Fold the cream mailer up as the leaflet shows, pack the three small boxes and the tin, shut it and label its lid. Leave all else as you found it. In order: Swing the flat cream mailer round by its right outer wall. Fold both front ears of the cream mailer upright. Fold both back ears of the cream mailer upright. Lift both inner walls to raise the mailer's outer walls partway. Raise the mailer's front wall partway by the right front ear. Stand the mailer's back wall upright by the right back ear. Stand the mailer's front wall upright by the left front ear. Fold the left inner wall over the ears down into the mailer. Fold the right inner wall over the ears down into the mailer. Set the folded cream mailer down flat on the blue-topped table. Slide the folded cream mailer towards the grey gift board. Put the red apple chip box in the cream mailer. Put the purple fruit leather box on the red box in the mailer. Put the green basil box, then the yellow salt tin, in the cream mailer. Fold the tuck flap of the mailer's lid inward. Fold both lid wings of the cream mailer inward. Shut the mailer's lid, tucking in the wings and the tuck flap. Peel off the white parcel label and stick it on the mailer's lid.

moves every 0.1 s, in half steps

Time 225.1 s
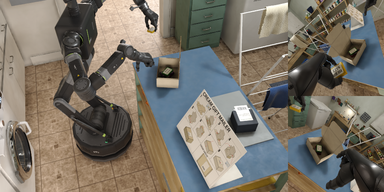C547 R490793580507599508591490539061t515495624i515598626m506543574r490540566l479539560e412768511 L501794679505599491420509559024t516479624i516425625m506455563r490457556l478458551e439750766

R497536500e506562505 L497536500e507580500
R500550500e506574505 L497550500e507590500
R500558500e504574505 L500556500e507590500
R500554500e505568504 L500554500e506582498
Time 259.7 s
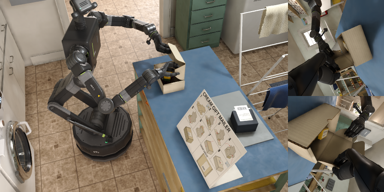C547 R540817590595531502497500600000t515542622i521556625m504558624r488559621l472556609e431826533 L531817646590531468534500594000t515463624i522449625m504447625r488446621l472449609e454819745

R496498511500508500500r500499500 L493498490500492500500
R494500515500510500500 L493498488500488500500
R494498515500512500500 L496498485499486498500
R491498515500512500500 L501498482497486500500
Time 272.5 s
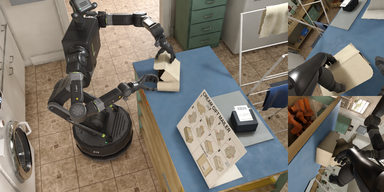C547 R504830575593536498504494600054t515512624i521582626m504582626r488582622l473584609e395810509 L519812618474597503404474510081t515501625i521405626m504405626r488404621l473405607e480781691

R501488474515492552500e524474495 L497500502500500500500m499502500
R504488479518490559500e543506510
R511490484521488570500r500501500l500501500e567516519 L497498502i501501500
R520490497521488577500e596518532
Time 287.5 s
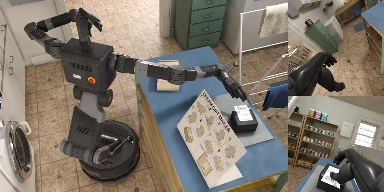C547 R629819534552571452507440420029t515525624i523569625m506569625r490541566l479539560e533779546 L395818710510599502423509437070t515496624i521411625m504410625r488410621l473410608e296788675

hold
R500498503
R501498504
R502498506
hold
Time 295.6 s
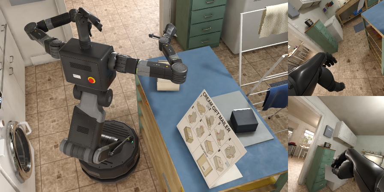C547 R529800686503558581544426551000t515540624i524552626m506552624r490543556l478542551e537788558 L395818710510599502423509437070t515496624i521411625m504410625r488410621l473410608e296788675

R378496531502454496500
R375496528504454495500t500507498i499497499m499496498e504524542
R377498524505454496500t500506498e502522549
R380496524505456496500t500507498
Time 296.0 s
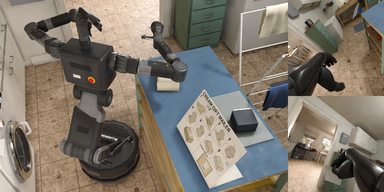C547 R499800693475557579520424561000t515540624i523552626m505552624r490543556l478542551e538794567 L395818710510599502423509437070t515496624i521411625m504410625r488410621l473410608e296788675

R393498522503460498500t501508497i499496498
R415496517503468498500t501509497m500495498
R449498509502482499500
R481498502t500505498i500497499m500496498
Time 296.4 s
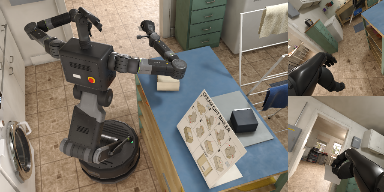C547 R484800696462556574507422563000t515540624i523552625m506552624r490543556l478542551e538797576 L395819711510599502423509437070t515496624i521411625m504410625r488410621l473410608e296788675

hold
hold
Rm500497498
hold
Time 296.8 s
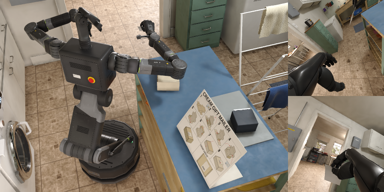C547 R484799696462556574508422563000t515540624i524551625m506552624r490543556l478542551e538797577 L395818710510599502423509437070t515496624i521411625m504410625r488410621l473410608e296788675

hold
R500498497
hold
R500498497500498500500
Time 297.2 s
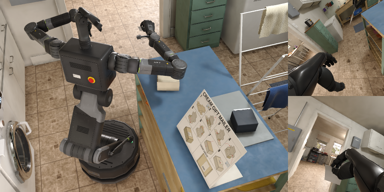C547 R484799695462556574508422563000t515540624i524551625m506552624r490543556l478542551e538797576 L395819710510599502423509437070t515496624i521411625m504410625r488410621l473410608e296788675

hold
hold
hold
B500500499
B500501494
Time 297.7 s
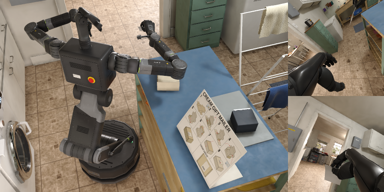C547 R485799695462556574507423563000t515540624i524551625m506552624r490543556l478542551e538797576 L395819711510599502423509437070t515496624i521411625m504411625r488410621l473410608e296788675

B499501486
B499502478
B499503472
B499504465
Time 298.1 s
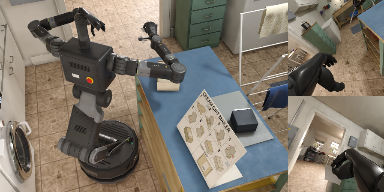C547 R491799689467556576512423562000t515540624i524551625m506552624r490543556l478542551e536797568 L403818711510599502419509443070t515496624i521411625m504411625r488410621l473410608e301788681

B499505458
B499505452
B498506446
R499500498 B498507440
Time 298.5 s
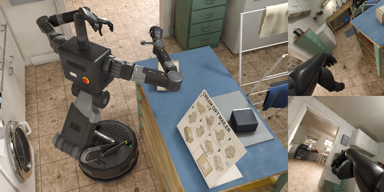C547 R501800678477556580519423560000t515540624i524551625m506552624r490543556l478542551e529797550 L416819710510599500412509453070t515496624i521411625m504410625r488410621l473410608e312788695

B498507435
B498507431
B497508426
B497509423
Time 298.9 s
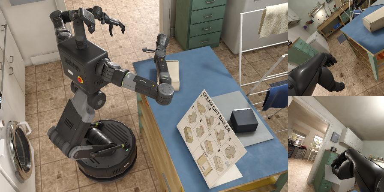C547 R513800656493556583531423555000t515540624i524551625m506552624r490543556l478542551e515797526 L437819705510599498404509472070t515496624i521411625m504410625r488410621l473410608e332788711

B498509419
B498509417
B498509417
B497509414
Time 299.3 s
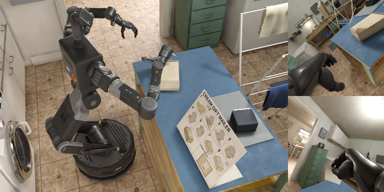C547 R522800624516556581545423544000t515540624i524551625m506552624r490543556l478542551e492797501 L463819692509599495400509499070t515496624i521411625m504410625r488410621l473410608e360788725

B497509415
B497510414
B498510416
B498509416
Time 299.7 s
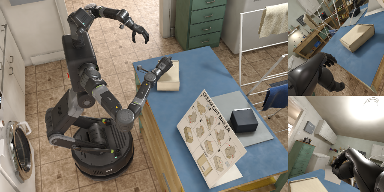C547 R523800594536556575555422531000t515540624i524551625m506552624r490543556l478542551e463797482 L482818675508599493403509524070t515496624i521411625m504410625r488410621l473410608e391788733

B498509418
B498508422
B498508424
B497508430
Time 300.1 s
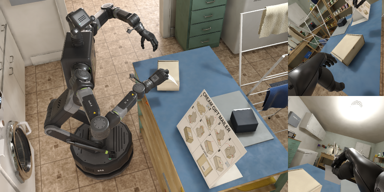C547 R517800566552556564561423518000t515540624i524551625m506552624r490543556l478542551e432797471 L496819654506599492412509546070t515496624i521411625m504410625r488410621l473410608e421788732

B497507434
B498507438
B499506444
B499506449
